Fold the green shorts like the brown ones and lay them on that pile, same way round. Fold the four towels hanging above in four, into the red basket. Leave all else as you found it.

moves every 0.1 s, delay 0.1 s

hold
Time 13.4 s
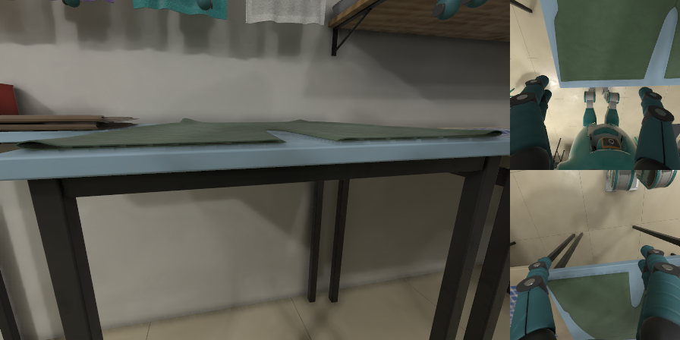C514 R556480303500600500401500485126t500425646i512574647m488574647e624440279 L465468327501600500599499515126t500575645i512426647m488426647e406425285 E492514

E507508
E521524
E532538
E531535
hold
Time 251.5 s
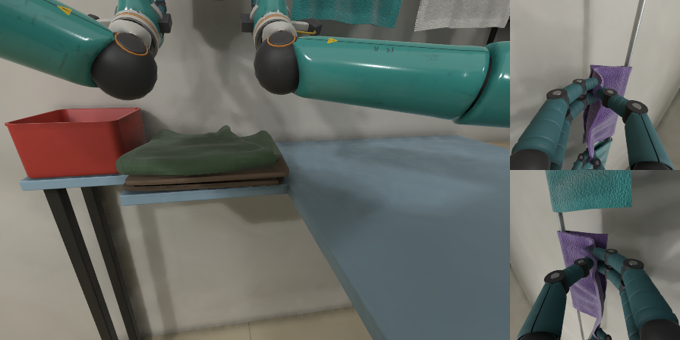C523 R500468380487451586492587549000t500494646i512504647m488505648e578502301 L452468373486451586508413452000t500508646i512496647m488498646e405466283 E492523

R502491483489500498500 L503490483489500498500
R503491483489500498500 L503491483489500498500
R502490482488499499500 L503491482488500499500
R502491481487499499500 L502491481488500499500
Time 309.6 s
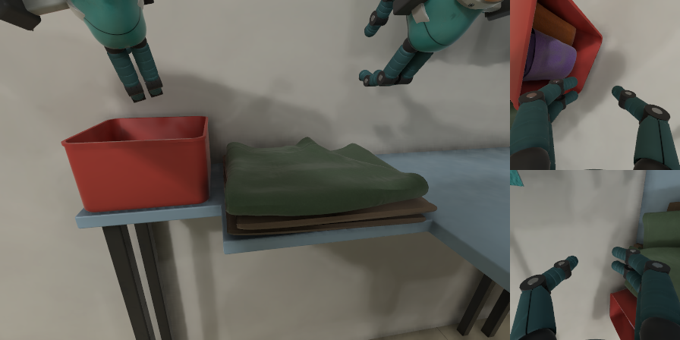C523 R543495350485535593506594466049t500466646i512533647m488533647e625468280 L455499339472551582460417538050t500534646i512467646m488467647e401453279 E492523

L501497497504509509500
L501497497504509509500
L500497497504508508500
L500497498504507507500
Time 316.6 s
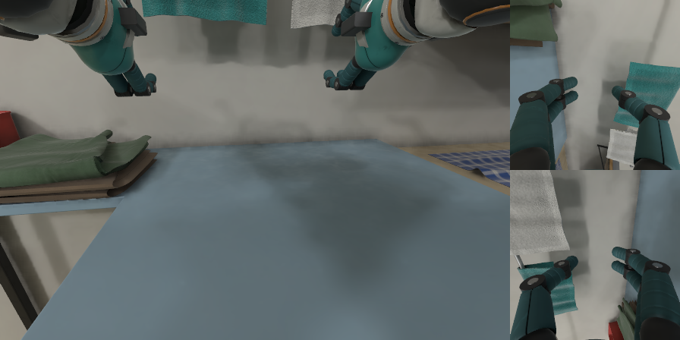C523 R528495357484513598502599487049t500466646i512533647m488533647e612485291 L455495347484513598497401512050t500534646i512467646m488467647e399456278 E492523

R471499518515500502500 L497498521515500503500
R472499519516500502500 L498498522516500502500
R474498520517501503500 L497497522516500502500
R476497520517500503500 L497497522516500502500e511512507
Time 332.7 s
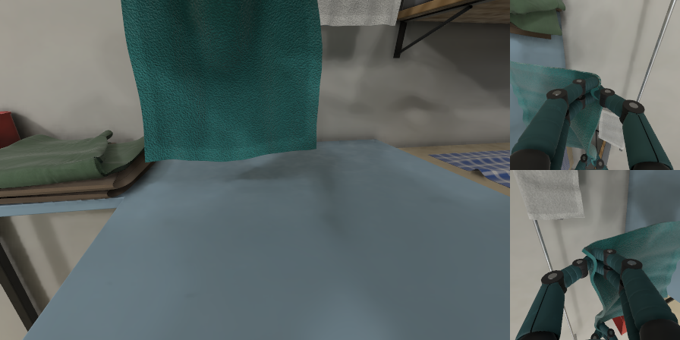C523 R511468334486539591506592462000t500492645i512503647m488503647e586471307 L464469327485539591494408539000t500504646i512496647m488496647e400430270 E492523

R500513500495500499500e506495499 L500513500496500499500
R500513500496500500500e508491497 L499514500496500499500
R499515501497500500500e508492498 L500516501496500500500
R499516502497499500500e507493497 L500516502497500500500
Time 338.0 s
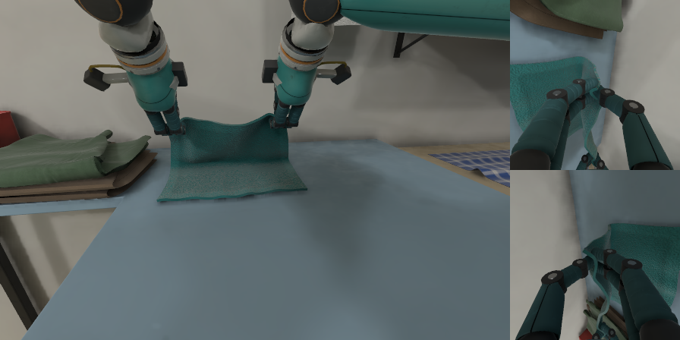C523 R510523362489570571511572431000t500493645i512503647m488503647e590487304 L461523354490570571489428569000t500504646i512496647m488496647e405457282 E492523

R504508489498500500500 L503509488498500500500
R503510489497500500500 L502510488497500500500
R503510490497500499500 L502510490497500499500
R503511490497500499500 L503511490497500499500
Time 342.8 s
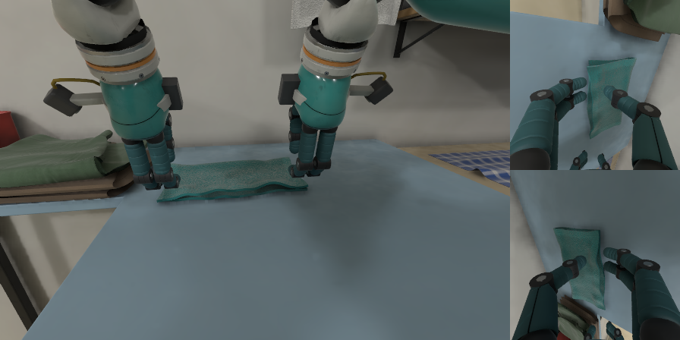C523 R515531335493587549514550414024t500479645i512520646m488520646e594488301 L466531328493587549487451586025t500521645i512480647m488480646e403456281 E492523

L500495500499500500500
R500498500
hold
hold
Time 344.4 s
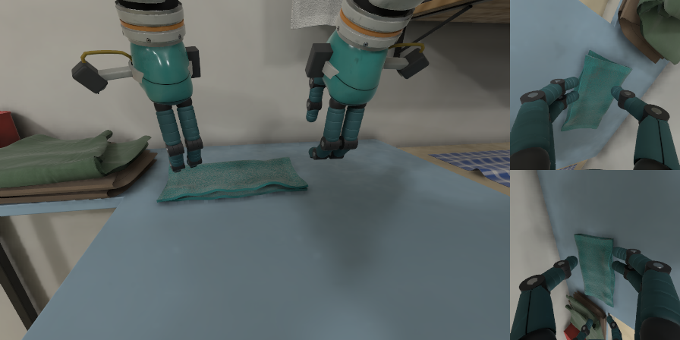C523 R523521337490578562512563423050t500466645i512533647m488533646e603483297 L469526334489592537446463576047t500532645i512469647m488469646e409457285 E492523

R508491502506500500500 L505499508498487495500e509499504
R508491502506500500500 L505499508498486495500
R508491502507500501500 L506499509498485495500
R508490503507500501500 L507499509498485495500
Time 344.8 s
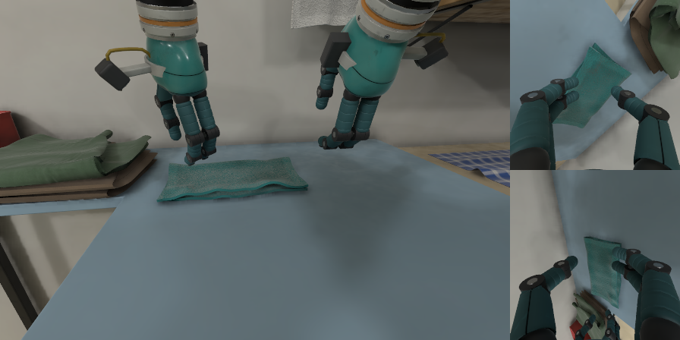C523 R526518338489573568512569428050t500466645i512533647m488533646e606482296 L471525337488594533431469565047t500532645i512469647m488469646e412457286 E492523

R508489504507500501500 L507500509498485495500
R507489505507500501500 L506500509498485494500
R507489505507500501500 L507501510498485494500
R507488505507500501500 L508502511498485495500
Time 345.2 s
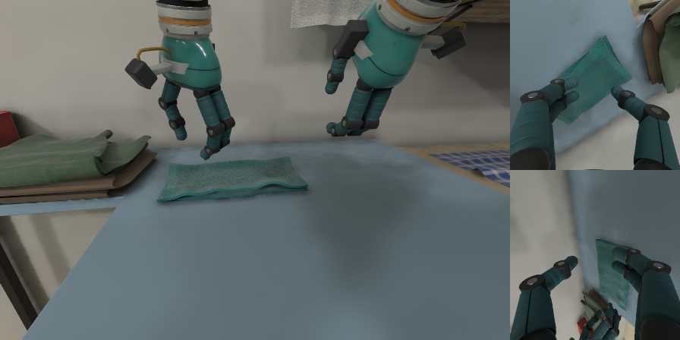C523 R529512341488564576510577437050t500466645i512533647m488533646e611479292 L474525342490596527414478546047t500532645i512469647m488469646e418459288 E492523

R507488505507500501500 L510502511498485495500
R507489505506500501500 L510503511498486495500
R506489505506500500500 L510504512498486495500
R505488505507500500500 L511505512498486494500
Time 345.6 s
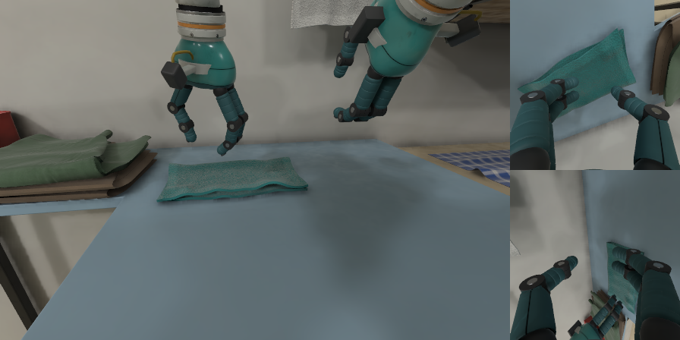C523 R532507343487556582509583445050t500466645i512533647m488533646e614477290 L479527347491597522405486526047t500532645i512469647m488469646e425462291 E492523

R505489505507500501500 L510506511498486495500
R505490505506500501500 L509507510498486495500
R505491504506500501500 L508506509498487495500
R504491503506500501500 L507507508498488495500
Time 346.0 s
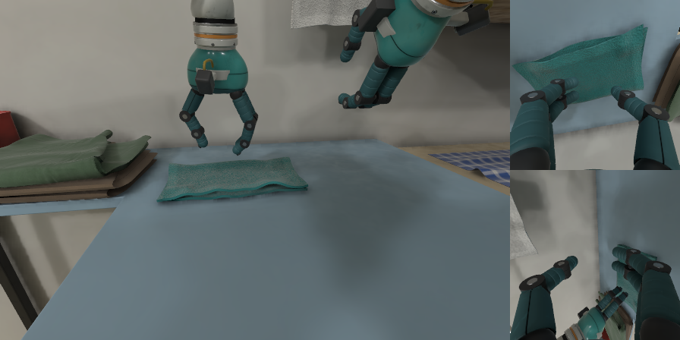C523 R534502345486548587508588453050t500466645i512533647m488533646e617476288 L483529351495598518400494506047t500532645i512469647m488469646e431466292 E492523

R504491503505500501500 L506508507498488496500
R503492503505500501500 L505508507499489496500e509503501
R503493503505500500500 L504508506499490497500
R503494503504500500500 L503510504499492497500
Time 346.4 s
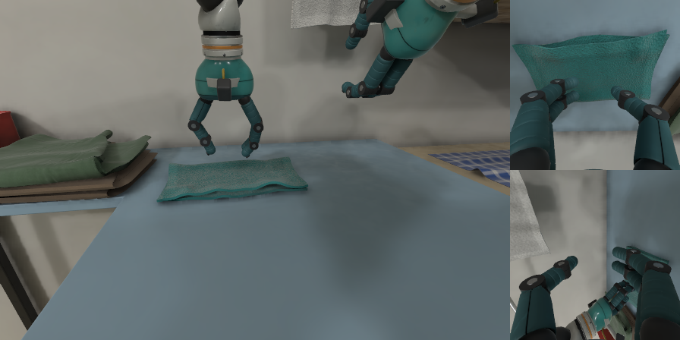C523 R536499347486541590507591460050t500466645i512533647m488533646e619475286 L485532354498599515401500489047t500532645i512469647m488469646e435468292 E492523

R502495502504500501500 L503516502499495498500
R502495502504500501500 L502520503500496499500
R502495502504500500500 L501522502500497499500
R501495501503500500500 L501521501500498499500
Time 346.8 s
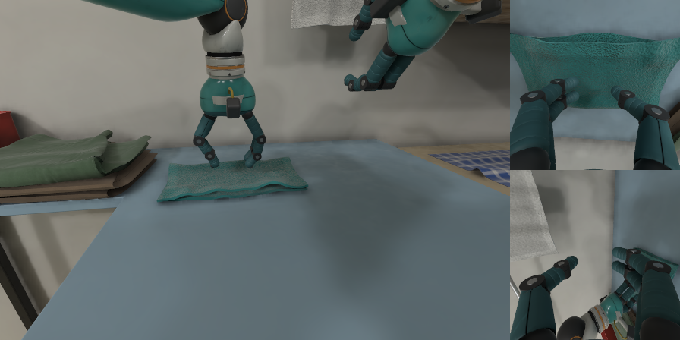C523 R536497348485536592506593464050t500466645i512533647m488533646e620475285 L486539355499599514402502483047t500532645i512469647m488469646e437472292 E492523

L500513501
hold
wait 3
L500502500
L500503500
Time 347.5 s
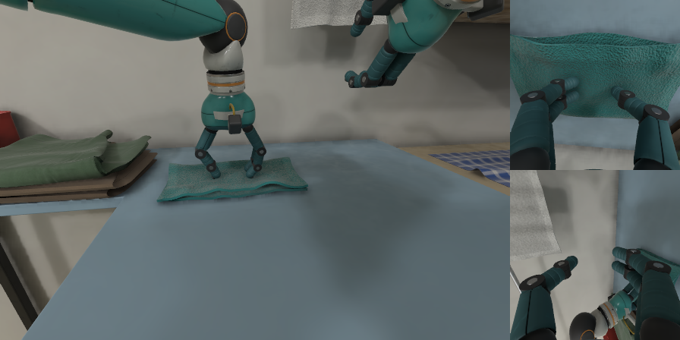C523 R536496348485534593506594466050t500466645i512533647m488533646e620475285 L486544356500599514402502482047t500532645i512469647m488469646e438475292 E492523

L500503501
L500503501
Lt500501501
L500503500
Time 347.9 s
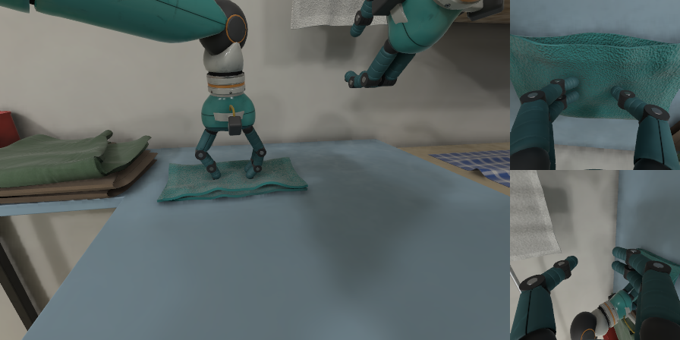C523 R536496348485534593506594466050t500466645i512533647m488533646e620475285 L486545356500599514402502482047t500532646i512469646m488469646e439476292 E492523

L500504500
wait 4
R500500501 Lt500495500i500504500m500505500
hold
Lt500495500
Lt500494499i500504500m500505500
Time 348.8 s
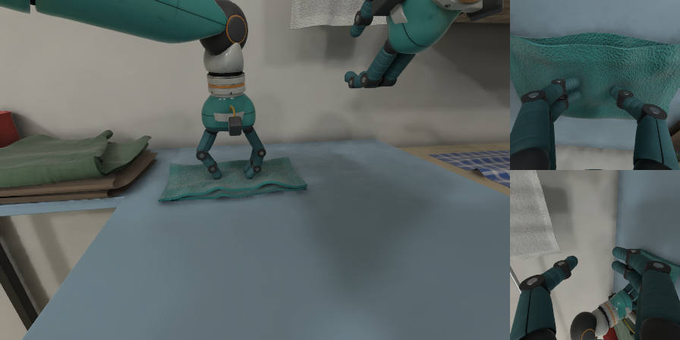C523 R536496348485534593506594466050t500466645i512533647m488533646e620475285 L486544356500599514402502482041t500529646i512471646m488472646e439476292 E492523

Li500504500m500505500
Lt500495500i500504500
Lt500496500i500504500m500505500
Lt500496500i500504500m500505500
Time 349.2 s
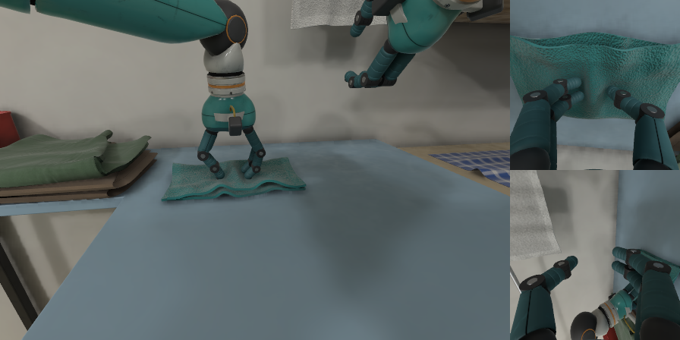C523 R536496348485534593506594466050t500466645i512533647m488533646e620475285 L486545356500599514402503482033t500525645i512473646m488477646e439476292 E492523

Lt500495500i500504500m500505500
L500504500i500499500m500505500
Lt500496500m500505500
Lt500495500m500505500
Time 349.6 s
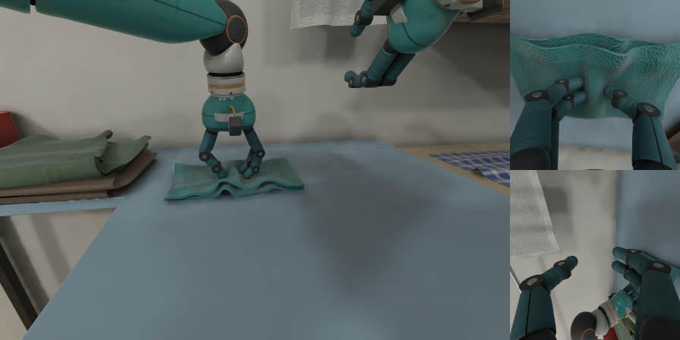C523 R536495348485534593506594466050t500466645i512533647m488533646e620475285 L486545356500599514402503482026t500521645i512474646m488481647e439476292 E492523

Lm500506500
Lt500495500m500506499
L500504500t500495500m500507499
Lt500495500m500507499
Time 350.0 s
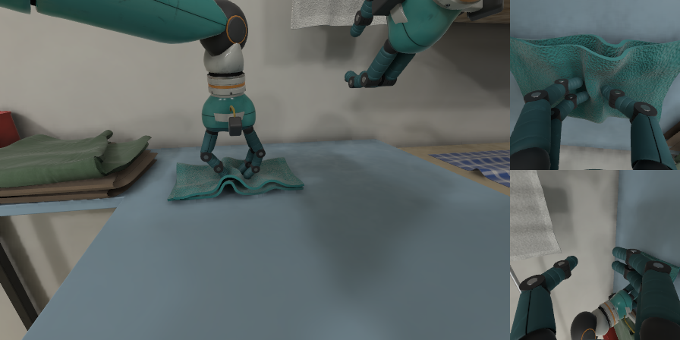C523 R536495348485534593506594466050t500466645i512533647m488533646e620475285 L486545356500599514402503482021t500517645i512474646m488484647e439476292 E492523

Lt500495500m500507499
Lt500495500m500507499
Lt500499500i500499501m500504499
Lt500489495i500508499m500512495
Lt500478489i500517496m500521491
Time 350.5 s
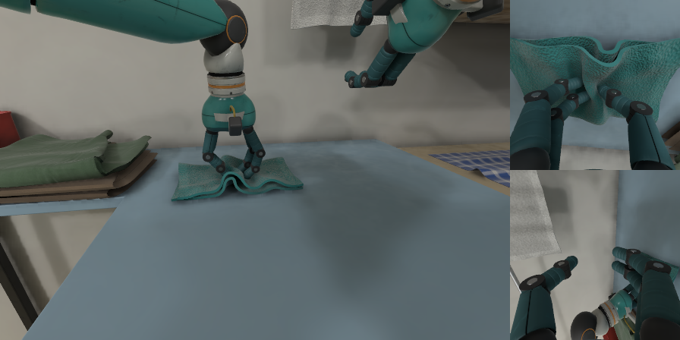C523 R536495348485534593506594466050t500466645i512533647m488533646e620475285 L486545356500599515402503482016t500513646i512475646m488486648e439476292 E492523

Lt500472484i500522493m500526487
hold
Lm500525488
L499504500
hold
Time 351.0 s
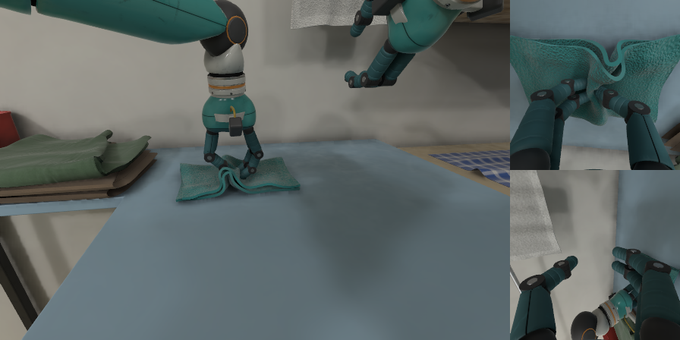C523 R536495348485534593506594466050t500466645i512533647m488533646e620475285 L487545356500599515402503482005t500507643i512483644m488488647e439476292 E492523

hold
L499505499
hold
L499504500
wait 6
L499505499
hold
hold
L499504500
hold
hold
L499499500
L499497499
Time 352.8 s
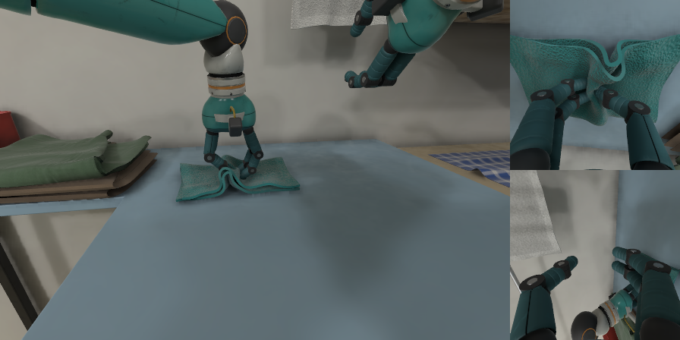C523 R536496348485534593506594466050t500466645i512533647m488533646e620475285 L486545356500599515402503482005t500507643i512483644m488488647e439476292 E492523

L499494499
L499490500
L500486500
L500486500
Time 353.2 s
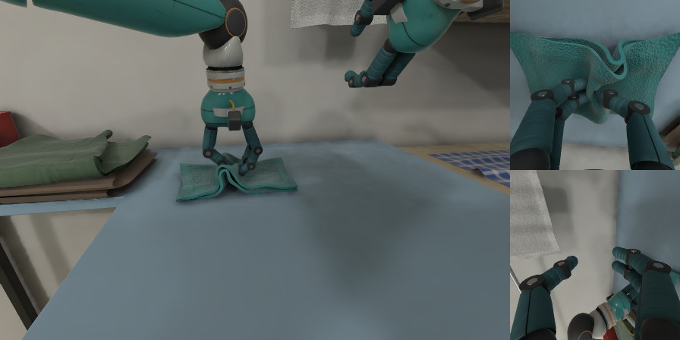C523 R536495348485534593506594466050t500466645i512533647m488533646e620475285 L486541356500599514402502482004t500507643i512484644m488488647e438474292 E492523

L499486500
L499485500499500500500
L500485499
L500486499500500501500
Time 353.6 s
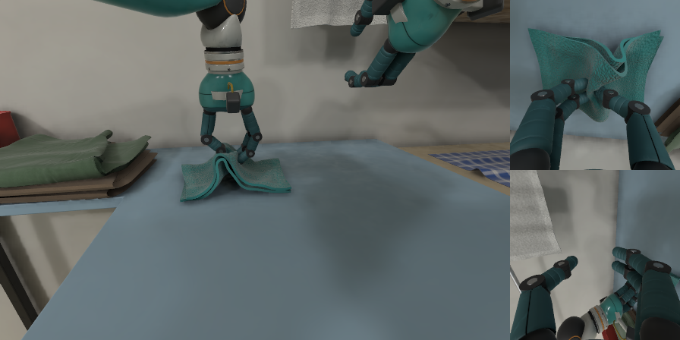C523 R536495348485534593506594466050t500466645i512533647m488533646e620475285 L486535356500599514402502482004t500507643i512484644m488488647e437470292 E492523

L500487500
L499488500
L499490500499500500500
L500492500
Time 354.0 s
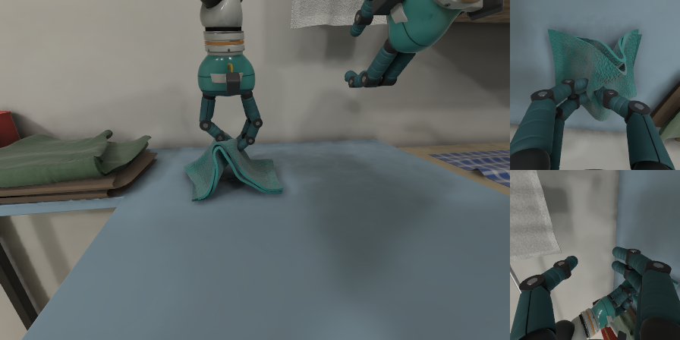C523 R536495348485534593506594466050t500466645i512533647m488533646e620475285 L486530355499599514402502482004t500507643i512484644m488488647e437468293 E492523

L500495500
hold
L500500500
hold
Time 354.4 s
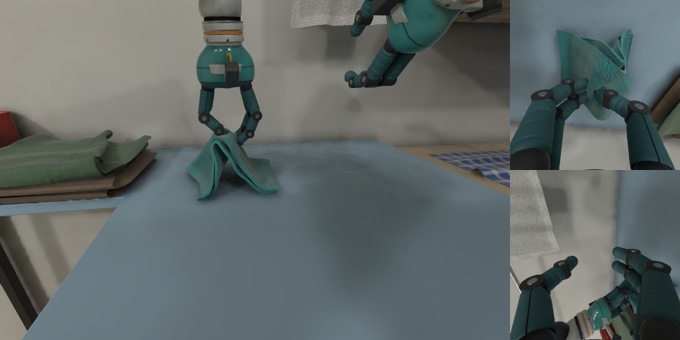C523 R536495348485534593506594466050t500466645i512533647m488533646e620475285 L486527355499599513402502482004t500507643i512484644m488488647e437467293 E492523

hold
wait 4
L501495499501500501500
L500489499501501501500
L499485500
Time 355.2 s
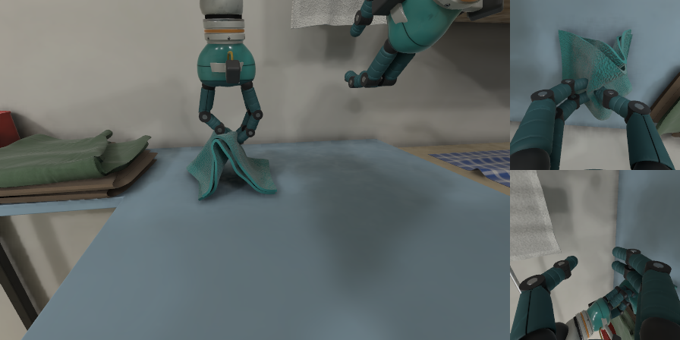C523 R536495348485534593506594466050t500466645i512533647m488533646e620475285 L486525355498599514402501482004t500507643i512484644m488488647e437466293 E492523

L500485500501501500500
L500484499502501501500e497487499
L499483499
L498481500502500501500
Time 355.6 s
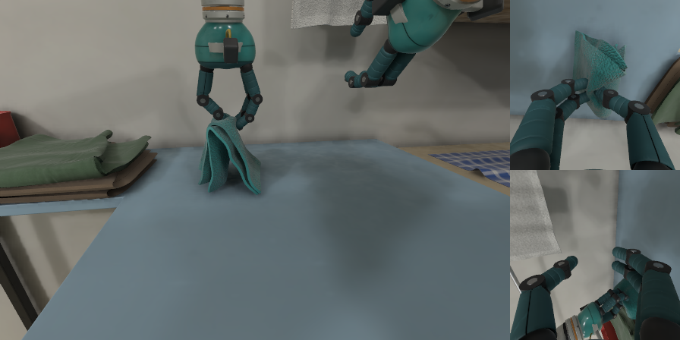C523 R537496348485534593506594466050t500466645i512533647m488533646e620475285 L486519355498599516401501484004t500507643i512484644m488488647e436462292 E492523

L497482499
L497482499502501501500
L497483498502501501500
L495483497503500501500
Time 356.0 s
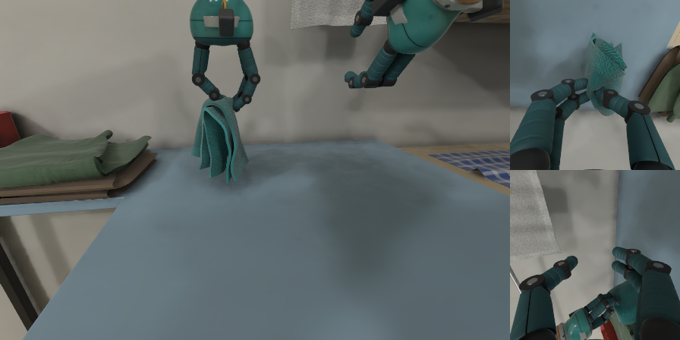C523 R536496348485534593506594466050t500466645i512533647m488533646e620475285 L485511355497598519401500485004t500507643i512484644m488488647e434458292 E492523

L492482497504500501500m500525488
L488482497504500500500
L485482496503500500500
L482482495503500501500
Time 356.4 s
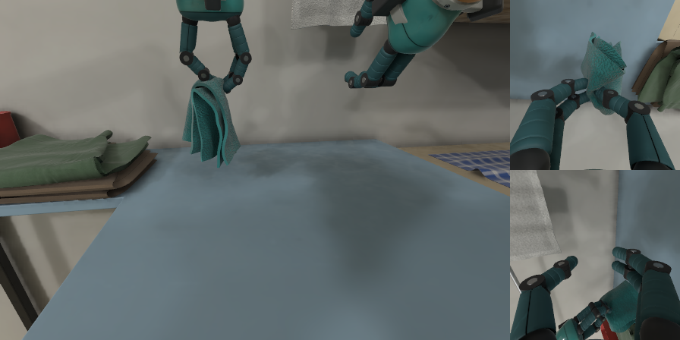C523 R536496348485534593506594466050t500466645i512533647m488533646e620475285 L480504353496597524401500484004t500507643i512484644m488488647e429454291 E492523

L479482494504500501500e477487492
L476483494504500501500e474488490
L475484494504500501500e474490489
L474486493504500500500
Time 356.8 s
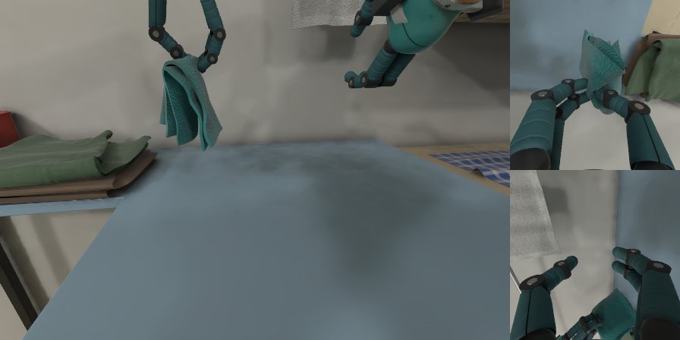C523 R536496348485534593506594466050t500466645i512533647m488533646e620475285 L470495350495595530401499485004t500507643i512484644m488488647e416448286 E492523

L474486493504500500500
L473490494504500501500
L474492495504500501500
L476494495503500501500
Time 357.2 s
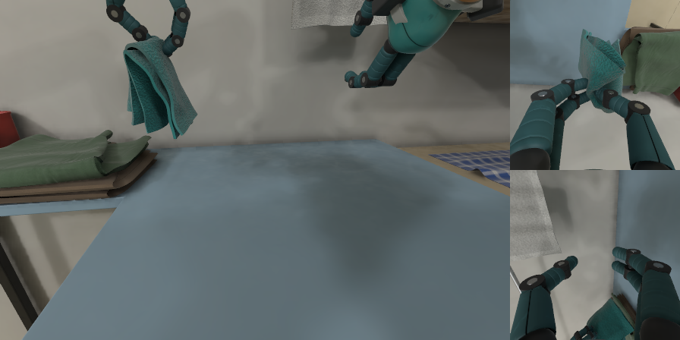C523 R536496348485534593506594466050t500466645i512533647m488533646e620475285 L460491347494593536401500485004t500507643i512484644m488488647e407446282 E492523

L477494495502500501500
L476495495502500500500
L475496496502500500500
L476497496502500501500e483496486
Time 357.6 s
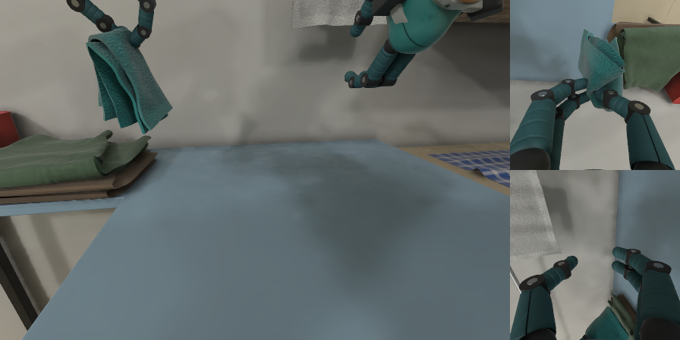C523 R536496348485534593506594466050t500466645i512533647m488533646e620475285 L449489345494592539401500485004t500507643i512484644m488488647e398446276 E492523

L477496496502500501500
L477496496
L477498496501499500500
L478497497502499500500
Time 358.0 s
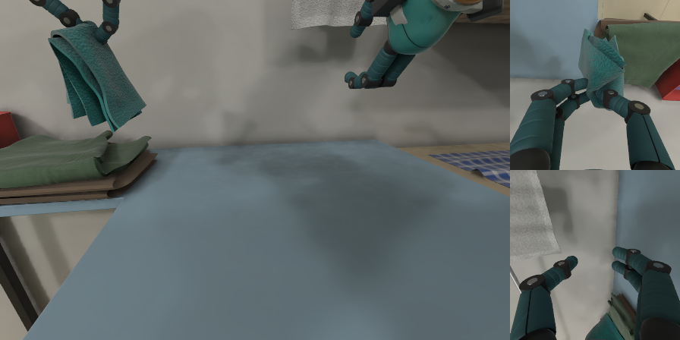C523 R536496348485534593506594466050t500466645i512533647m488533646e620475285 L438487343493591542401500485004t500507643i512484644m488488647e389445268 E492523

L478497497502500500500
L479498496
L481499497501500501500
L482499497502500501500
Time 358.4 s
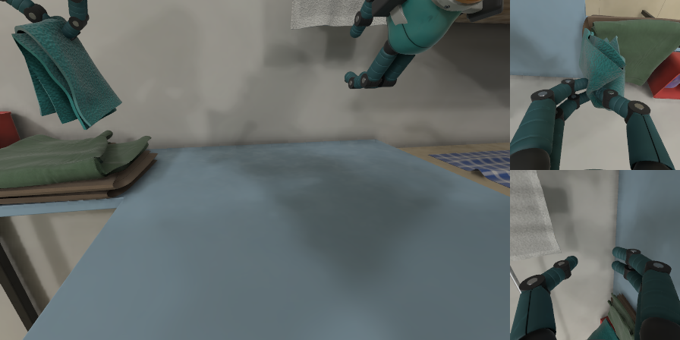C523 R536496348485534593506594466050t500466645i512533647m488533646e620475285 L430486341493590543401500485004t500507643i512484644m488488647e385446263 E492523

L482499497
L483499498501500500500
L484499498501500500500
L486499498501500500500
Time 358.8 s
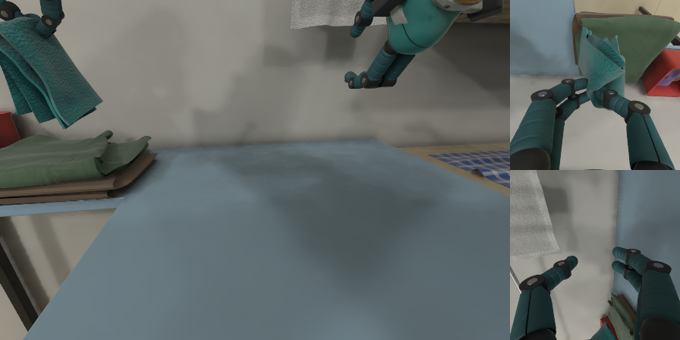C523 R536496348485534593506594466050t500466645i512533647m488533646e620475285 L422486340493589545401500485004t500507643i512484644m488488647e381446258 E492523

L488500498501500500500
L493500499
L497500500
hold
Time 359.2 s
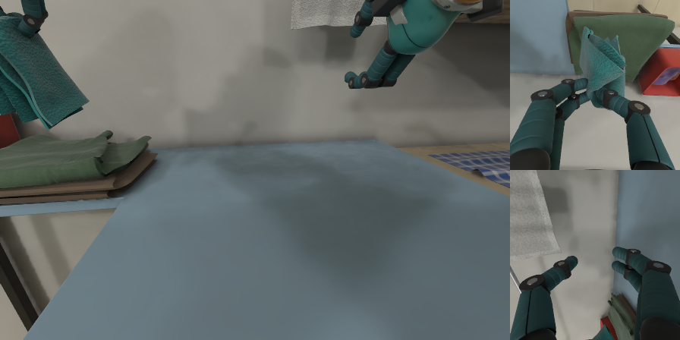C523 R537496348485534593506594466050t500466645i512533647m488533646e620475285 L418486339493588546401500485004t500507643i512484644m488488647e378447255 E492523

hold
hold
hold
hold
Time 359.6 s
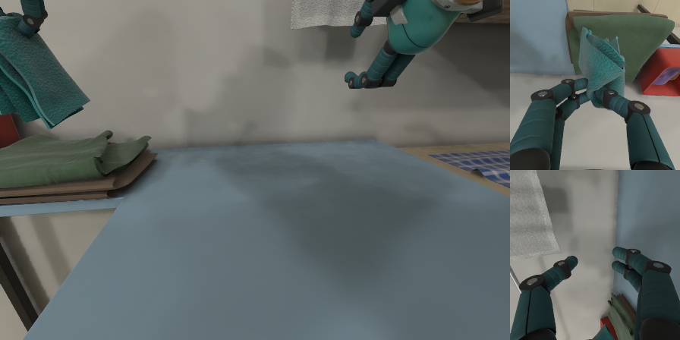C523 R536496348485534593506594466050t500466645i512533647m488533646e620475285 L418486339493588546401500485004t500507643i512484644m488488647e378447255 E492523

hold
hold
hold
hold
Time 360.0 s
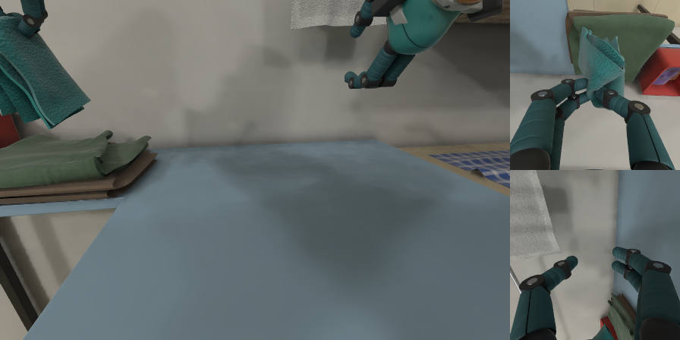C523 R536496348485534593506594466050t500466645i512533647m488533646e620475285 L418486339493588546401500485004t500507643i512484644m488488647e378447255 E492523

B500502500
B500505500
B500510500
B500514500
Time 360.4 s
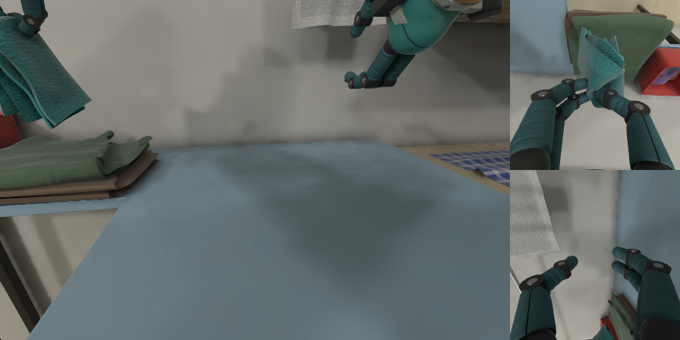C523 R536496348485534593506594466050t500466645i512533647m488533646e620475285 L418486339493588546401500485004t500507643i512484644m488488647e378447255 E491523

B500518500
B499522500
B499526500
B500528500
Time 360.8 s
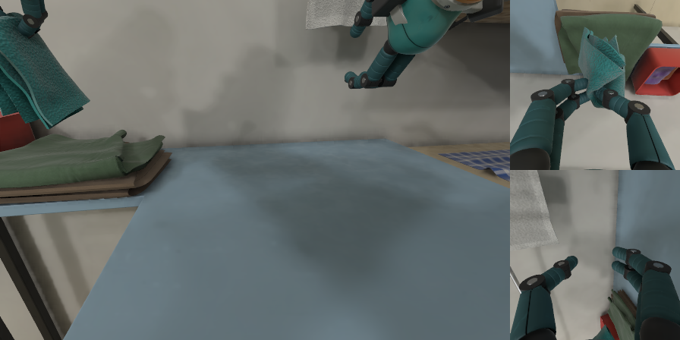C523 R536496348485534593506594466050t500466645i512533647m488533646e619475285 L418486339493588546401500485004t500507643i512484644m488488647e378447255 E491523

B500531500
B500533500
B499535500
B499536500
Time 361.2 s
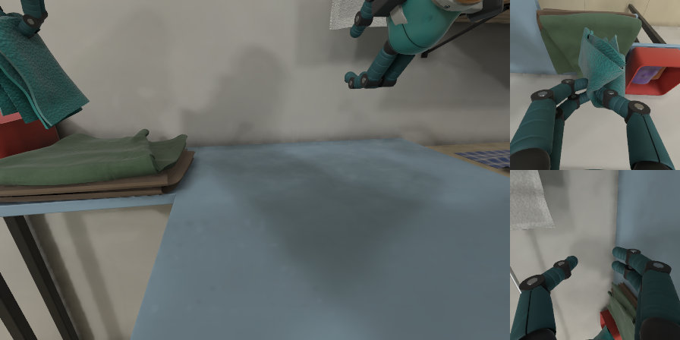C523 R536496348485534593506594466050t500466645i512533647m488533646e620475285 L418486339493588546401500485004t500507643i512484644m488488647e378447255 E492523

B499537500
B500538500
B500538500
B500537499
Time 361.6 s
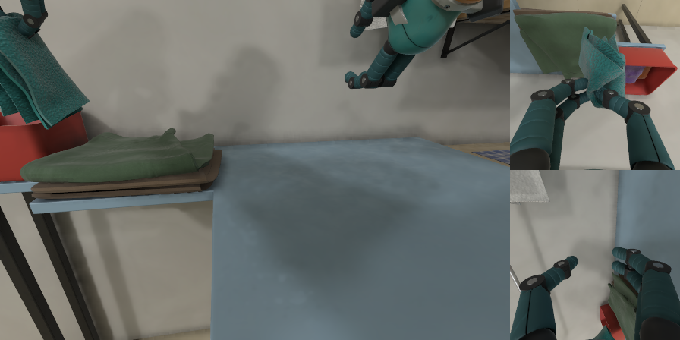C523 R536496348485534593506594466050t500466645i512533647m488533646e622475285 L418486339493588546401500485004t500507643i512484644m488488647e380447255 E492523

B499536499
B499535500
B499533501
B500531500
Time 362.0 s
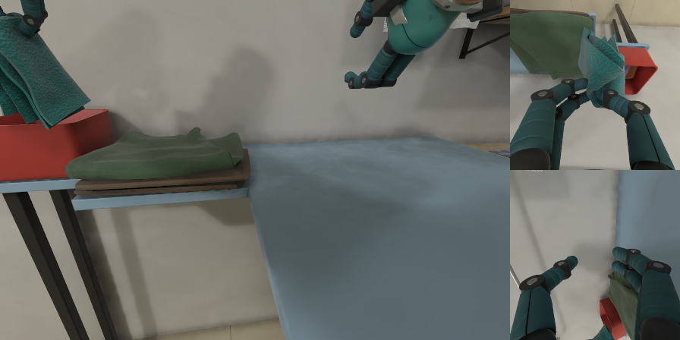C523 R536496348485534593506594466050t500466645i512533647m488533646e620475285 L418486339493588546401500485004t500507643i512484644m488488647e378447255 E492523

B500528500
B500525500
B500521500
B500518500
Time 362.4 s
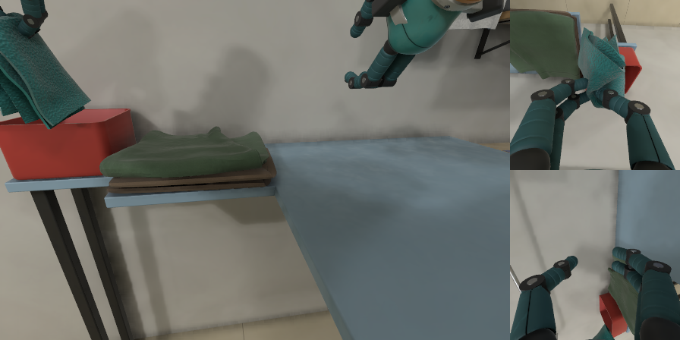C523 R536496348485534593506594466050t500466645i512533647m488533646e621475285 L418486339493588546401500485004t500507643i512484644m488488647e379447255 E492523

B499514500
B499510500
B500505500
B501502500
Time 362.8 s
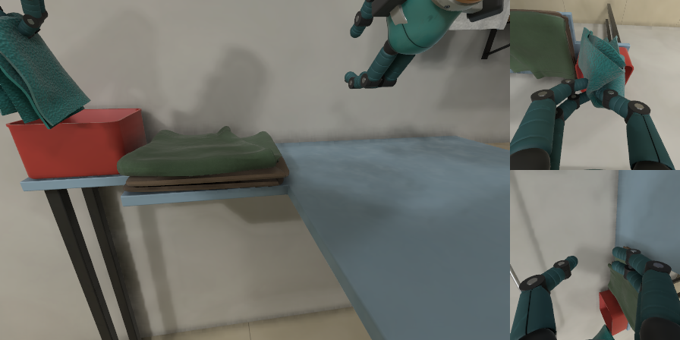C523 R537496348485534593506594466050t500466645i512533647m488533646e620475285 L418486339493588546401500485004t500507643i512484644m488488647e378447255 E492523

B504504500
B508510500
B513517500
B517522500
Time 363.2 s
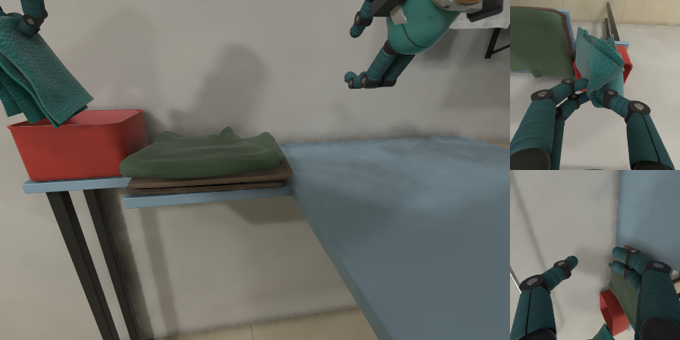C523 R536496348485534593506594466050t500466645i512533647m488533646e619475285 L418486339493588546401500485004t500507643i512484644m488488647e378447255 E491523

B520526500
B523530500
L500500500 B526533500
B528535500
